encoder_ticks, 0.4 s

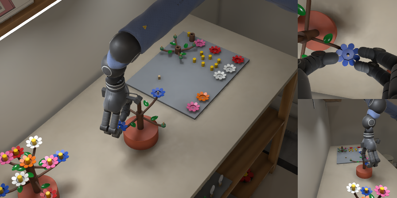R joints 114 0 -116 77 -68 30 80, 832 169 152, -1 4 -100, 3 100 4, 33, tips 0 -28 159, 15 29 161, -15 25 160. Torso joints 551. Base. Camera 306 1153 1390, 27 -65 -71, -93 -36 -3
3345,2046,729,2921,1277,2386,2955,33,0,-28,159,15,29,161,-15,25,160,551,0,0,2048

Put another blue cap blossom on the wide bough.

3342,2046,729,2922,1279,2383,2956,36,0,-30,159,15,31,161,-15,28,160,551,0,0,2048
